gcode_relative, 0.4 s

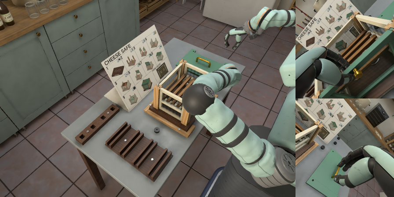R 452 -301 276, 0 0 -100, 100 -7 0, 18, tips 13 24 104, 20 54 106, 5 54 105. L 457 -29 176, 3 -4 -100, -100 1 -3, 7, tips 13 -30 104, 20 -49 105, 5 -49 105. Base. Camera 231 660 917, 40 -52 -76, -79 -61 0

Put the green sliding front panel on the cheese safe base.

T1 G91 G1 X11.2 Y-8.6 Z-13.9 A0.2 B1.1 C6.7 S18.2
T2 G91 G1 X0.2 Y-0.2 Z0.4 A0.0 B0.0 C0.0 S5.5
T2 M100 (thumb) -1.8 16.0 6.3
T2 M100 (index) 1.4 -8.7 3.1
T2 M100 (middle) 0.5 -7.7 3.4
